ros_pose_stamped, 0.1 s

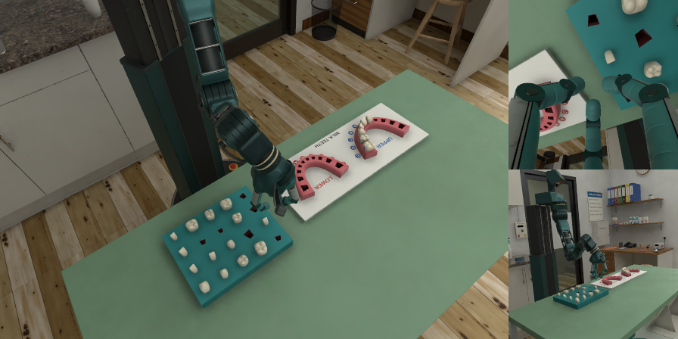R 459 -243 100, -6 5 -100, -98 -20 4, 23, tips 0 -20 152, 17 10 152, -17 10 152. Base. Camera 702 -605 776, -39 48 -78, 83 56 -7
pose: {position: {x: 0.4587, y: -0.2427, z: 0.1001}, orientation: {x: -0.773, y: 0.634, z: 0.038, w: 0.003}}
gripper: {position: 0.0234}
thumb: {thumb_x: 0.0000, thumb_y: -0.0199, thumb_z: 0.1521}
index: {index_x: 0.0174, index_y: 0.0101, index_z: 0.1523}
middle: {middle_x: -0.0173, middle_y: 0.0100, middle_z: 0.1523}
base: {forward: 0.0000, left: 0.0000, turn_left: 0.000}

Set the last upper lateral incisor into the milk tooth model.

pose: {position: {x: 0.4309, y: -0.3019, z: 0.1000}, orientation: {x: -0.721, y: 0.693, z: 0.029, w: 0.002}}
gripper: {position: 0.0239}
thumb: {thumb_x: 0.0000, thumb_y: -0.0202, thumb_z: 0.1522}
index: {index_x: 0.0177, index_y: 0.0103, index_z: 0.1524}
middle: {middle_x: -0.0177, middle_y: 0.0099, middle_z: 0.1525}
